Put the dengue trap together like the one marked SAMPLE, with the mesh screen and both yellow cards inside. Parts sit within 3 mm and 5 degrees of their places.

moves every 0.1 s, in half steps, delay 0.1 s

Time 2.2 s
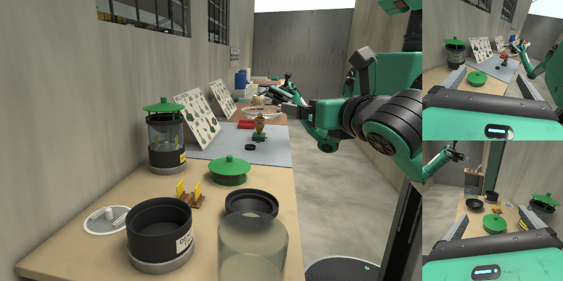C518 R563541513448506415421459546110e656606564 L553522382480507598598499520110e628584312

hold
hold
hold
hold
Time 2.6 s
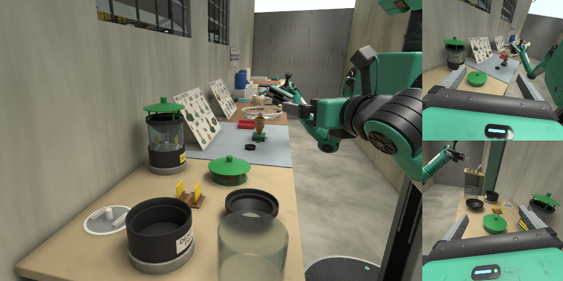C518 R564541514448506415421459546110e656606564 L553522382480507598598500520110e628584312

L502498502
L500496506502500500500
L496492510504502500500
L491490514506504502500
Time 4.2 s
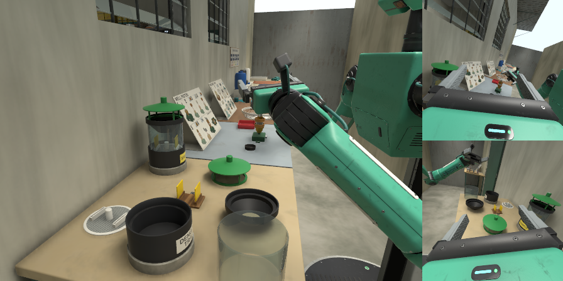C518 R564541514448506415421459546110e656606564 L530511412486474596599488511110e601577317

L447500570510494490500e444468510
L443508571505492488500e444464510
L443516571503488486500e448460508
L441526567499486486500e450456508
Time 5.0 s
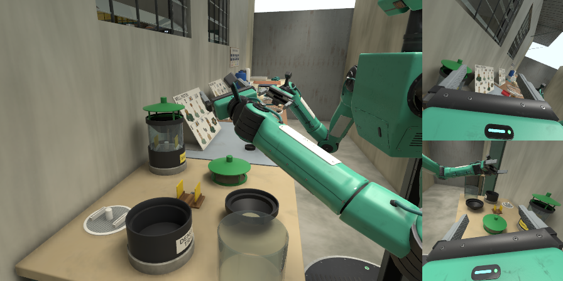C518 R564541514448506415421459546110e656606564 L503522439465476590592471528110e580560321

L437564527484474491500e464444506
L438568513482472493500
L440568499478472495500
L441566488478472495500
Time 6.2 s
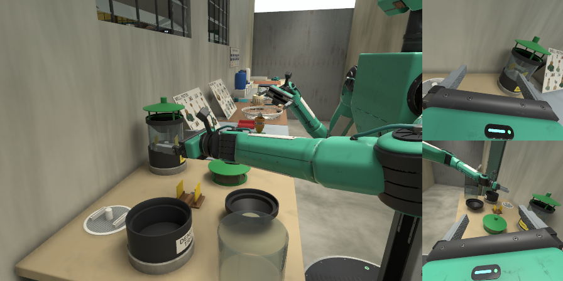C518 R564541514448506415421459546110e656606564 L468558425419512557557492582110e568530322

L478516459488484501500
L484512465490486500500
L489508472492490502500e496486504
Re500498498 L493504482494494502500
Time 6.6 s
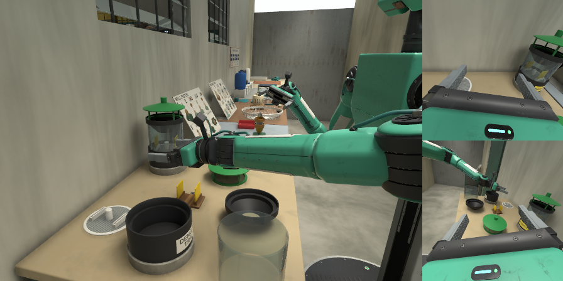C518 R564541514448506415421459546110e657606564 L464561417414515548548499588110e568526321

L500502492
L502502498
hold
hold
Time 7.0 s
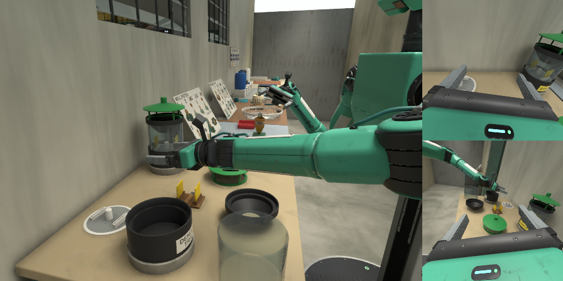C518 R564541514448506415421459546110e656606564 L464561416413515547547500588110e568526321

hold
hold
hold
L504494502
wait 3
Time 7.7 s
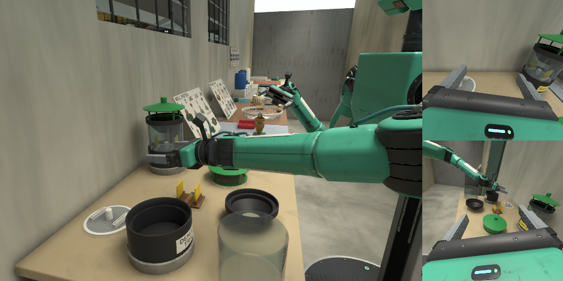C518 R564541514448506415421459546110e656606564 L464561416413515547547500588110e568526321

L494502500498496498460
L484504503498490494460
L470508509496484492460
L458512512495478488463
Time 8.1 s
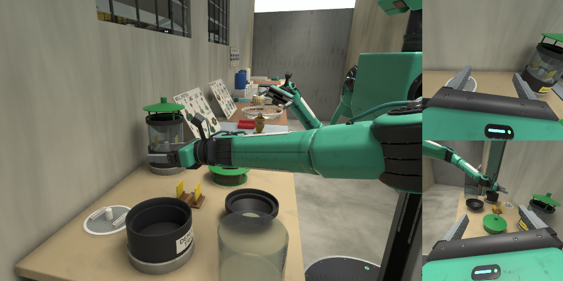C518 R564541514448506415421459546110e656606564 L461562417411518542543500590070e564523325

L450522508493472486500
L448528502493468484500
L450534496495466482500
L452538492495466482500e461486576
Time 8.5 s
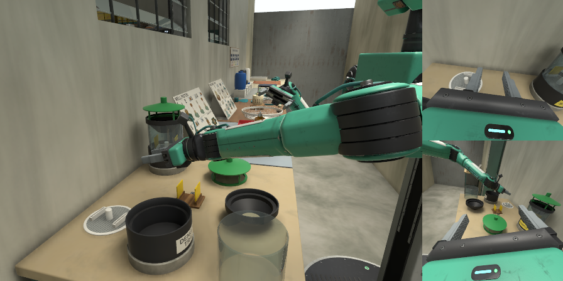C518 R563541514448506415421459546110e656606564 L450567418407530523523500597044e555518339

L452542490497468482500e463496578
Re502498496 L453542488497468482500e467504577
L457546484499466482500e471514579
L463546480501466482500
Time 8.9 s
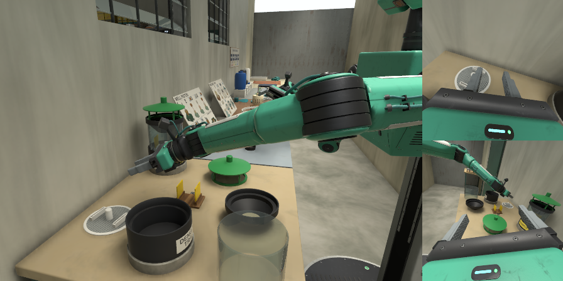C518 R564541514448506415421459546110e657606563 L439577416409542500500500600044e548519355

L469548475501468482500
L475546471501468482500
L485546467503470484500
L494540464503474488500
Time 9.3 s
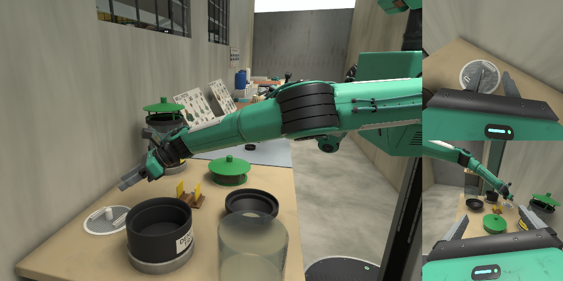C518 R564541514448506415421459546110e657606564 L432588410419554480476500597044e545524368

L501532470504480490500
L501518480502486494500
L502506490
hold
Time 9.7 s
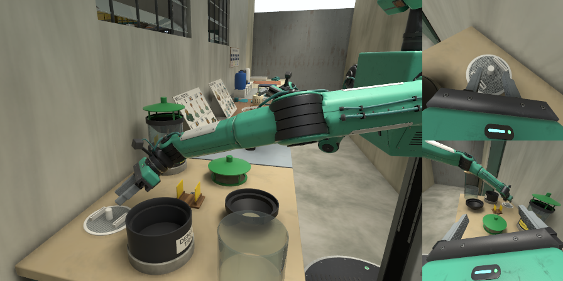C518 R564541514448506415421459546110e657606564 L432594405426560470463500593044e544528371

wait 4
L502498498
hold
hold
hold
L496506496
L490514492502500500500
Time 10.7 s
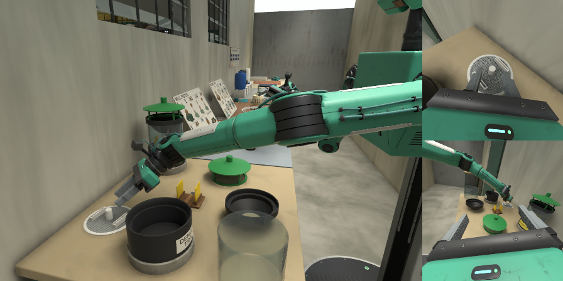C518 R564541514448506415421459546110e657606563 L431594405426560470463500593044e544528372

L480526491
L474532489
L476532491
L482524491500500500500
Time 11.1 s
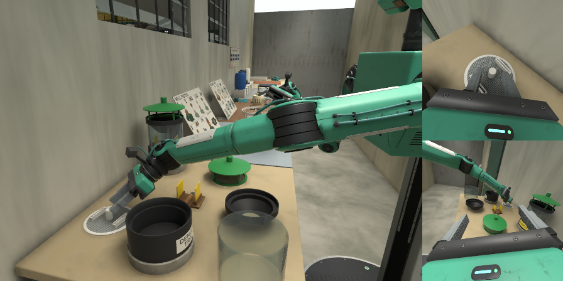C518 R564541514448506415421459546110e657606564 L426601402426560471463500593044e544535378

L486518493
L490514494
L496506496
hold
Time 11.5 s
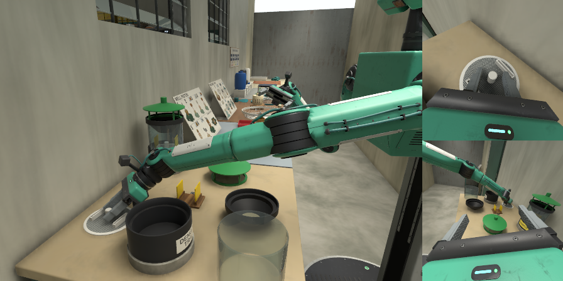C518 R564541514448506415421459546110e657606564 L423605401426561471463500593044e544539384

hold
L504498496500500500460
L504498498500500500460
L504498498500500500468
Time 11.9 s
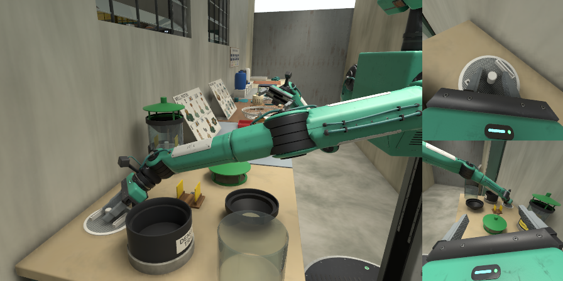C518 R564541514448506415421459546110e657606564 L423605401426561471463500593022e544539383

hold
hold
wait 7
L506488498
L506474498
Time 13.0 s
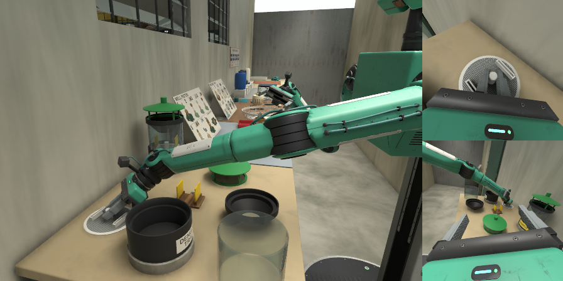C518 R564541514448506415421459546110e657606563 L423605401426561471463500593017e544539383

L504454498
L502442500
L502450498
L502466500e496480500
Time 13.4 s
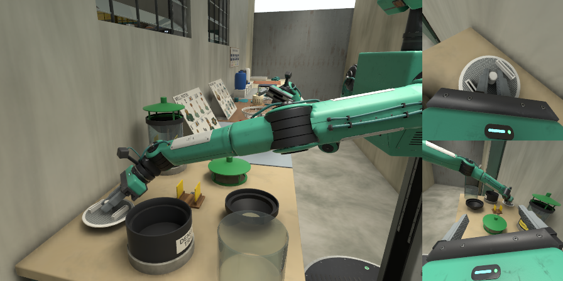C518 R564541514448506415421459546110e657606563 L423596401426560471463500593017e544533378

L504482500
hold
hold
hold
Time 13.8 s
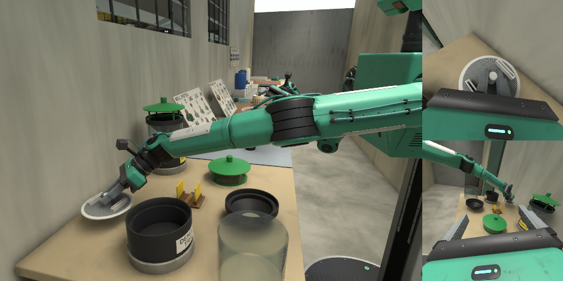C518 R564541514448506415421459546110e656606564 L423593401426561471463500593017e543530378

L504486498
L506470500
L512444499500498500500
L524428497
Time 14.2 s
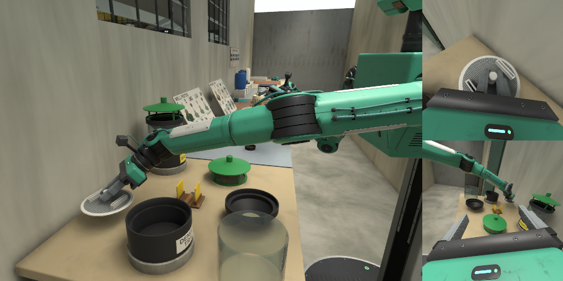C518 R564541514448506415421459546110e656606564 L424587401426561470463500593017e543526375

L545424484500498500500
L567434471500498500500e517442419
L580446459e524442411
L586458452500496498500
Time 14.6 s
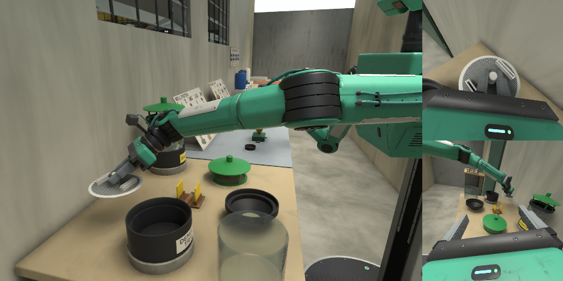C518 R564541514448506415421459546110e656606564 L437572397426560470462500592017e547513357

L586476444
L583490438
L579508431500498500500
L575520429500496500500
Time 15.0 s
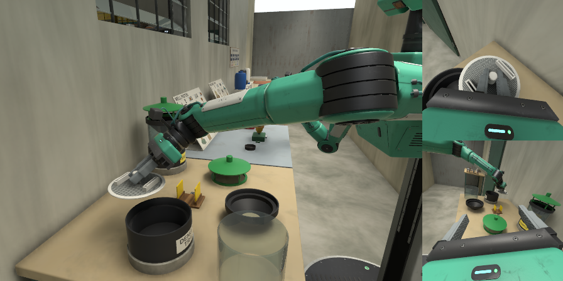C518 R564541514448506415421459546110e656606564 L454570384427560468460500592017e557509338

L567528431
L555530440500498498500
L538530460e521506471
L517524483
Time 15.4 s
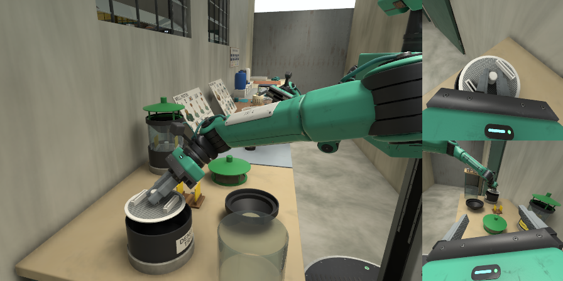C518 R564541514448506415421459546110e656606564 L465575373427560467459500591017e564511327

L506512496
hold
hold
L504498500
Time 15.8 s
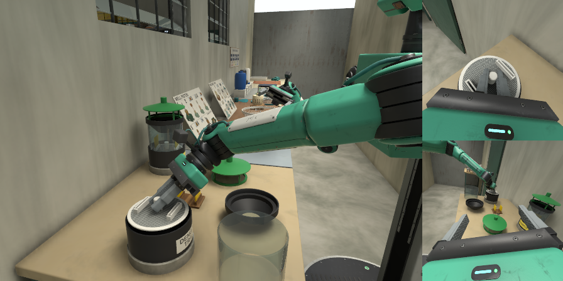C518 R564541514448506415421459546110e656606564 L466578372428561467459500591017e565511326

hold
hold
L500498502
hold
hold
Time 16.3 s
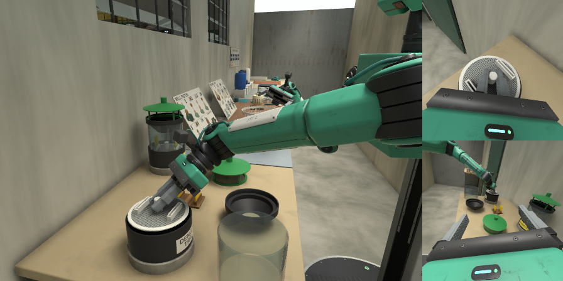C518 R564541514448506415421459546110e656606564 L466578372428561467459500591017e565511326

L502498500
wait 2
L502500502
L502504502500498502500
L502508502
L504508502500500502500
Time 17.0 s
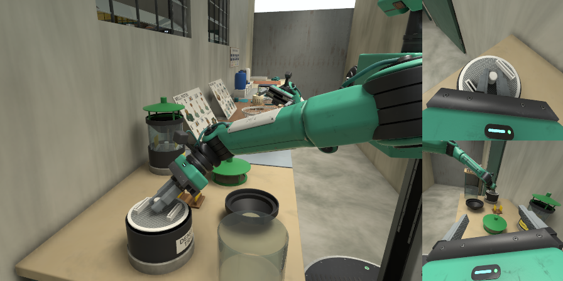C518 R564541514448506415421459546110e656606564 L466579372428560466458500591017e564512326

L504508500
L502510500
L502510500
L502508500
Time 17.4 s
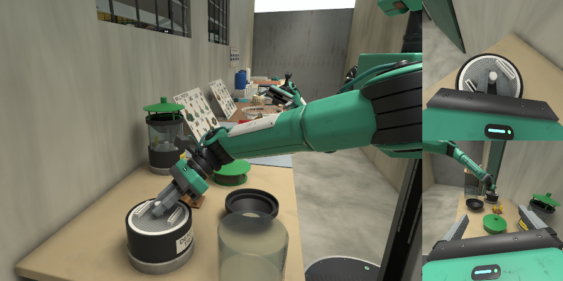C518 R564541514448506415421459546110e656606564 L466582372427560467458500591017e564513327

L502508500
L502510500
L502510502
L502506502
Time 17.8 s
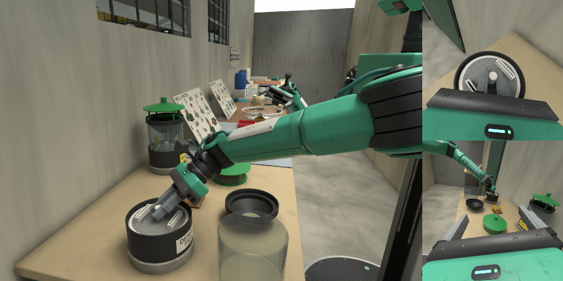C518 R564541514448506415421459546110e656606564 L466584372427560467458500591017e563514327

L502502500
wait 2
L504498498
L504498498500500500523
hold
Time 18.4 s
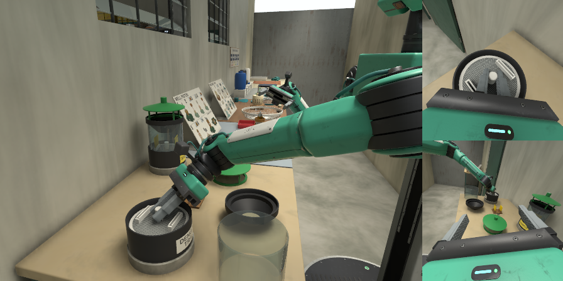C518 R564541514448506415421459546110e656606564 L466585372427560467458500591017e563515327

hold
hold
hold
hold
L510488504
